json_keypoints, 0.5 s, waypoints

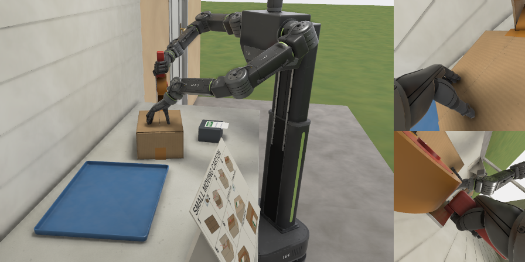R 500 -311 342, 98 0 -18, -6 94 -34, 0, tips 29 51 87, 16 25 65, 4 25 64, -8 22 63, -18 24 63. L 531 -150 147, 0 0 -100, -85 53 0, 70, tips 12 2 106, 17 -81 107, 3 -81 105, -11 -85 102, -23 -84 88. Base. Camera 1085 1249 746, -43 -81 -40, -88 47 1
{"right": {"points": [381.9, -310.8, 363.1, 500.6, -320.2, 345.2, 499.4, -301.5, 338.3], "thumb": [29.4, 50.6, 87.0], "index": [15.7, 25.4, 64.8], "middle": [4.2, 24.6, 64.5], "ring": [-7.5, 21.8, 62.7], "little": [-18.2, 24.0, 63.3]}, "left": {"points": [530.8, -149.5, 266.6, 492.6, -125.7, 146.5, 569.0, -173.6, 146.6], "thumb": [11.7, 1.9, 105.6], "index": [17.5, -80.5, 106.8], "middle": [3.2, -81.2, 105.1], "ring": [-10.8, -85.1, 102.1], "little": [-23.2, -84.3, 87.7]}, "base": [0.0, 0.0, 0.000]}

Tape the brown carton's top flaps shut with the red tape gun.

{"right": {"points": [402.3, -296.1, 364.9, 521.4, -301.9, 348.4, 519.7, -283.1, 341.6], "thumb": [27.6, 63.6, 79.4], "index": [17.7, 39.4, 46.8], "middle": [4.7, 37.6, 49.5], "ring": [-8.3, 34.1, 38.0], "little": [-18.1, 33.0, 37.3]}, "left": {"points": [506.9, -125.8, 295.4, 507.1, -127.1, 174.2, 535.3, -145.5, 179.2], "thumb": [15.1, -39.7, 99.8], "index": [17.4, -61.0, 107.7], "middle": [3.3, -70.7, 105.6], "ring": [-10.7, -78.5, 102.0], "little": [-23.2, -80.3, 89.7]}, "base": [-0.1, 0.2, 0.000]}
